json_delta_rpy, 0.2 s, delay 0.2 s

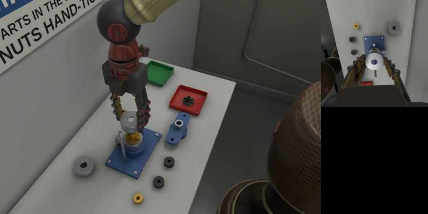R 543 380 158, 0 1 -100, 98 18 0, 58. Camera 229 692 670, 39 -56 -73, -82 -57 0

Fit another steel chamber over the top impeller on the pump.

{"arm": {"position": {"x": 0.5, "y": 0.6, "z": -22.9}, "grip": 0.40}}
